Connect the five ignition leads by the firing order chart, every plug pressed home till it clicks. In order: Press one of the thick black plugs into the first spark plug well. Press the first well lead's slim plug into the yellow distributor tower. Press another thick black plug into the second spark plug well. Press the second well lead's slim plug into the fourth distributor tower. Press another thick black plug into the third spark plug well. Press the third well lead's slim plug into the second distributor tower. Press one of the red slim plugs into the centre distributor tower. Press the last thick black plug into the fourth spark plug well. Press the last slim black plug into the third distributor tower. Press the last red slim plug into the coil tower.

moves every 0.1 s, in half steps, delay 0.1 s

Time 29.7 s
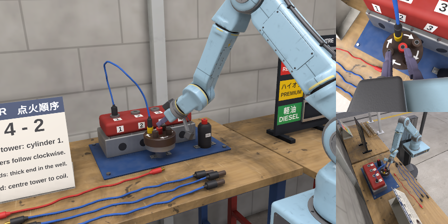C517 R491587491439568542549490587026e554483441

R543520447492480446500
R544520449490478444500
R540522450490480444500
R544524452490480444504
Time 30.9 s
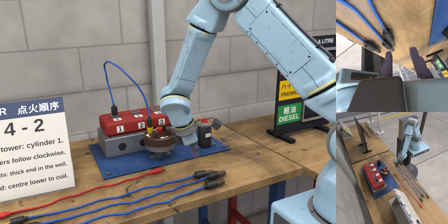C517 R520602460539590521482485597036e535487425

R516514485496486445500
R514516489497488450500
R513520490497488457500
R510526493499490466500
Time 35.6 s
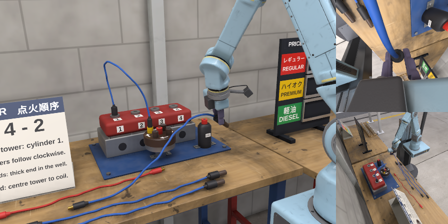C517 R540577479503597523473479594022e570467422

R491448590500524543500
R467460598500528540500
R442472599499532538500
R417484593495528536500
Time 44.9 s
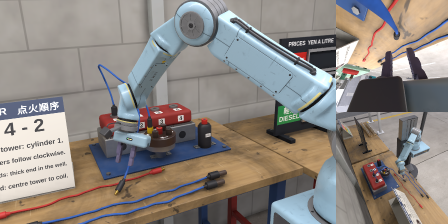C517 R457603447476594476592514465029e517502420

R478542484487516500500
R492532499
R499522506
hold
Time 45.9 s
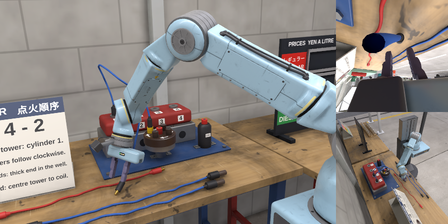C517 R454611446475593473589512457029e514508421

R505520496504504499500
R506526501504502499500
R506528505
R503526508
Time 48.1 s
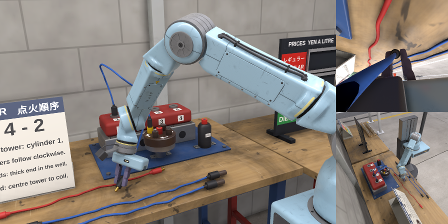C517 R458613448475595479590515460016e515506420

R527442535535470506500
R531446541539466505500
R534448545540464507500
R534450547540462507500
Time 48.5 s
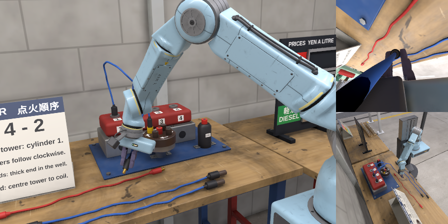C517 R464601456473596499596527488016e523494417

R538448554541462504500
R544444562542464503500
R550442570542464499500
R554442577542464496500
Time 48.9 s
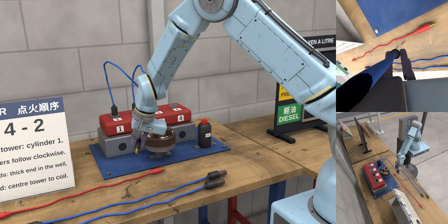C517 R473589469466592520593529525016e533484419

R548454576543466497500
R538468569543468497500
R523484553540472497500
R514492542537474499500
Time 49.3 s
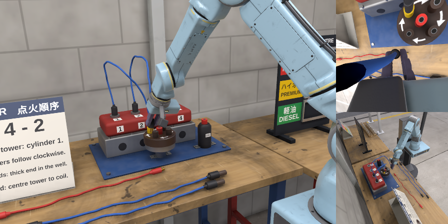C517 R482580485461583539583513555016e543480424

R510504533531478501500
R505510529523484500500
R497516520513492500500
R494518512506496501500
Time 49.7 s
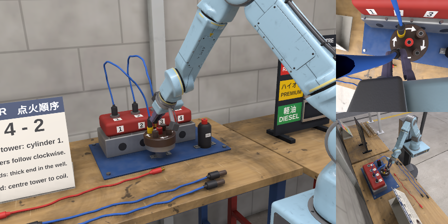C517 R483582492454574549573500568016e545482431

R496512505
hold
R500500500
hold
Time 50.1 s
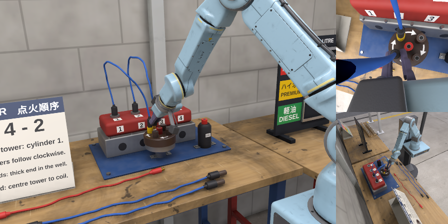C517 R483583493453573549572500569016e545483432

hold
hold
R500502500
R502506499
R502508499
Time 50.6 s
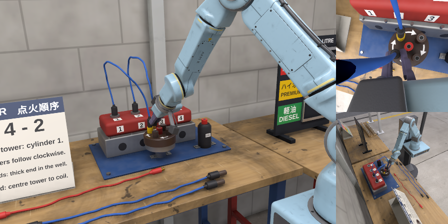C517 R483584493453573549572500569016e544484433

R500510500
R500510500
R500510500
R500510500
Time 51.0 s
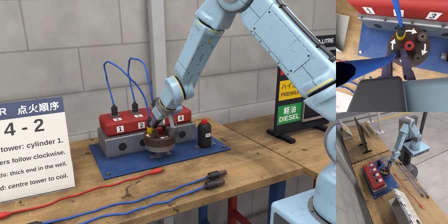C517 R483586493453573549573500569016e544485434

R500510500
R500512500
R500514500
R500516500
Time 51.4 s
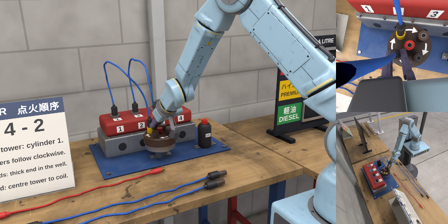C517 R483588493453573550573500569016e543486435

R500516500
R500518500
R498522501
R498526501
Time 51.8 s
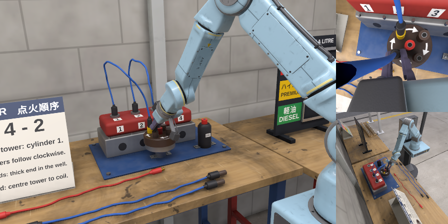C517 R483589493453572550572499569016e543486435

R498524501
R500526500
R500530500
R498502501499500498500
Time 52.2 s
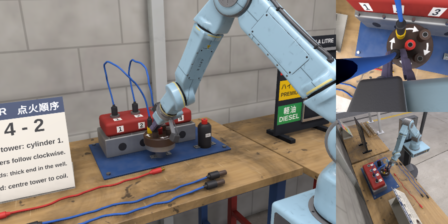C517 R483590493452571551572499569017e542487436

R500500500496500498500
hold
hold
R498502501
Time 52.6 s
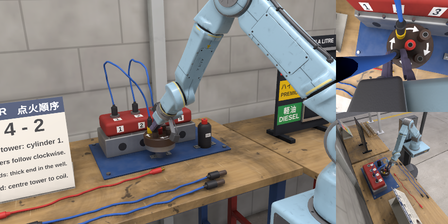C517 R483590493453573550572500569016e543487436

hold
R500502500499500498510
R500502500499500498507
hold
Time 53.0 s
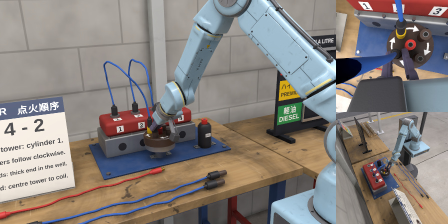C517 R483590493453573550572500569026e543487435

hold
R503496498
R508484487
R514476479
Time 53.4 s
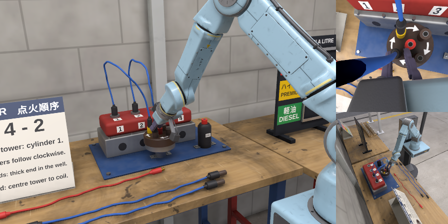C517 R483588492453573550572500569024e543485434

R519474473499498496500
R527478472494492489500
R538484464491482479500
R547496459487476470503
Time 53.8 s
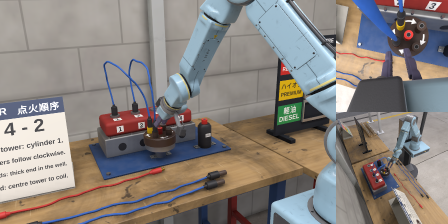C517 R490584485457579544567496574023e548479429

R550506457484472462500
R555514456483468458504
R556520455483466458500
R561528451483466455503
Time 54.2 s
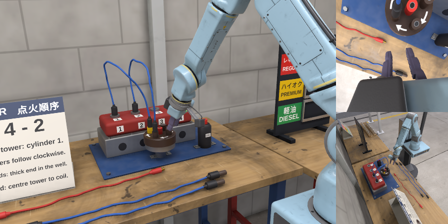C517 R501586476474593526546488588028e551476425

R572536446483468455500
R575542440485470454500
R573546444491472452500
R564544452495472451504
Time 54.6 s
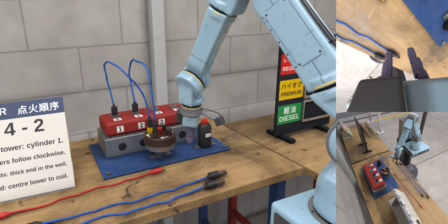C517 R518595464503599514520486597031e546477422

R551534464497472450500
R541526474497472450500
R531522481497472450500
R526518485500472450500
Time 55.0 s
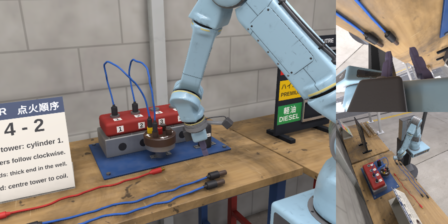C517 R527600458536592516493485599035e533483416

R523516487498472451500
R520516487498472451500
R518518491499474456500
R517520492498478461500
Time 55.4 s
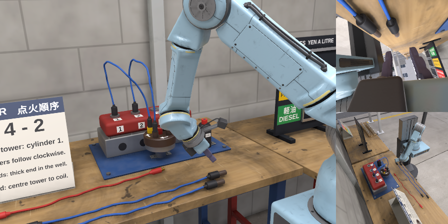C517 R532604455561575526469493595035e520494410

R514526495497482470500
R509530496499488478500
R503528498500494490500
R502520499500498497500
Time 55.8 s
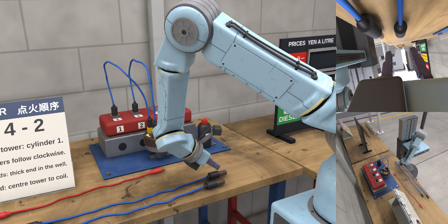C517 R534610454570564531460500591035e512503408

hold
hold
R498500501
hold
hold
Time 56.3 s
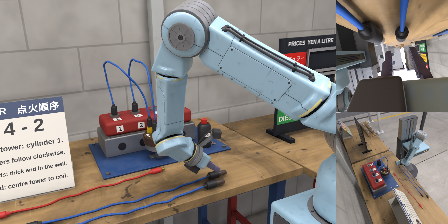C517 R534611454570564532459500591035e511504408

R501506504
R502512509
R504520515
R505528516498502501500
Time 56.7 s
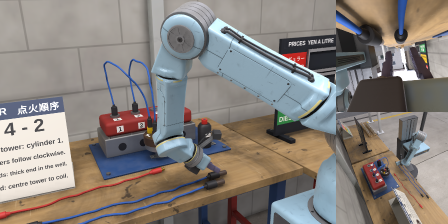C517 R534613456570564532459500591035e510506409

R503534510
R501532504
R500522500
R500514500
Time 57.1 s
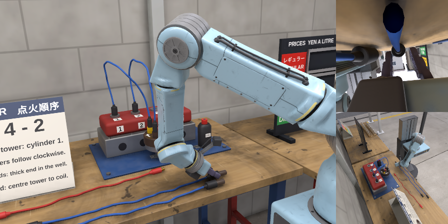C517 R535619458570564531460500592035e508512412

R498506504
R498502507
R499500506
R500500503500500500465
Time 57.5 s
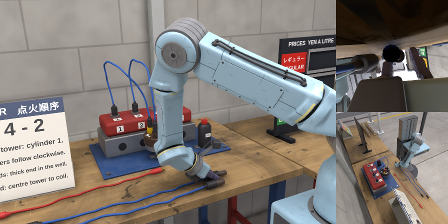C517 R534621458570564530460500592035e508513413

hold
R500500500
hold
hold
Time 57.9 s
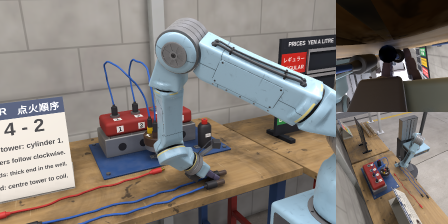C517 R534621459570564530460500592022e508513413

hold
R502482503500500503500
R506460508499502508500
R515440519497506520500
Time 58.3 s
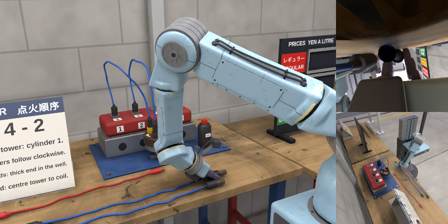C517 R535618459569565530460500592022e511508413

R521428531496510531500
R531418544494514542500
R536414553496518551500
R534414562500520553500
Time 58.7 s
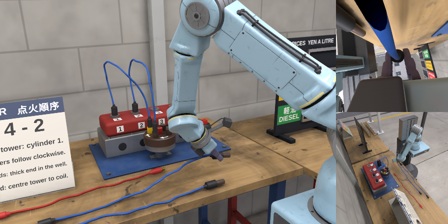C517 R540602467552582522469494595022e533485421

R530414570504518555500
R523416576508520554500
R516418583512522552500
R496422591515524549500
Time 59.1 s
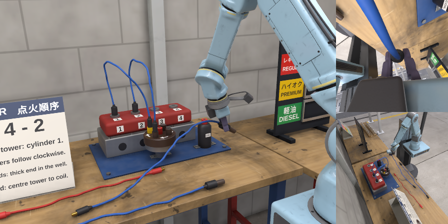C517 R545583483518596520489481598022e562471425

R475430597516526548500
R447446596512526546500
R425464593507524545500
R409480585503522543500
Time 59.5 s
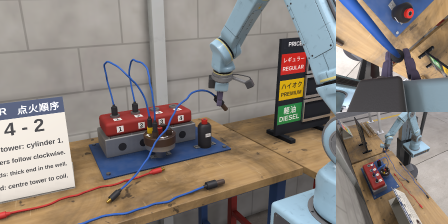C517 R537569503489595529516473595022e571471432

R400490576500520543500
R392500570497516540500
R388506568496514538500
R387510563495514536500
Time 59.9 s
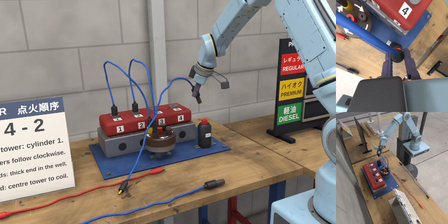C517 R515567520465588531536482591022e568481446

R390512561494514535500
R398516555495510529500
R405518547495508524500
R421520538497506515500
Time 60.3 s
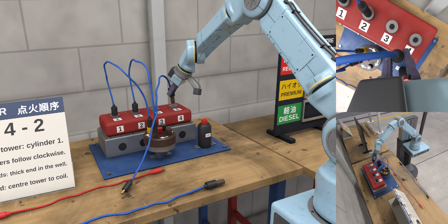C517 R493569533448579532547496588022e561495458

R437520530499504508500
R456518518
R473514511498500501500
R485506504
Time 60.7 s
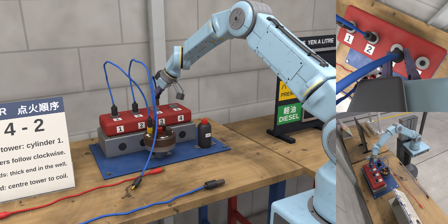C517 R481572539444577532549499587022e555504461

hold
hold
hold
hold
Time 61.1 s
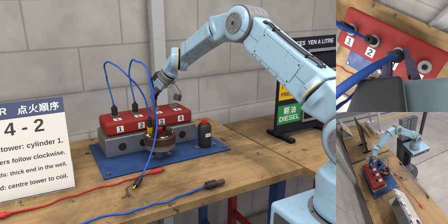C517 R480573539444577532549500587022e554504462

hold
hold
hold
hold
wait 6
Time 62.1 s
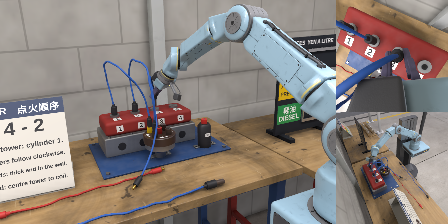C517 R480573539444577532549500587022e554504462

R500504500
R498506501
R498510501
R500510500
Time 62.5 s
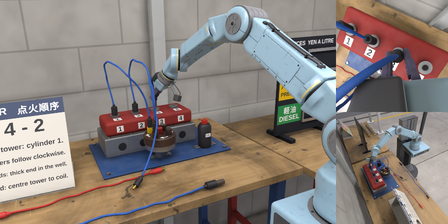C517 R480574539444577532549500587022e554505462

R500510500
R500510500
R500512500
R502512499
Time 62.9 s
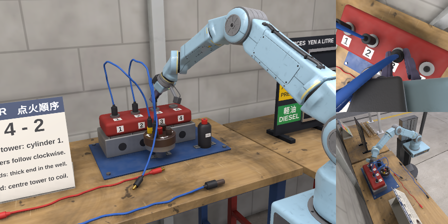C517 R480576539444577532549500587022e554506463

R502512499
R502510499
R502512499
R502514499
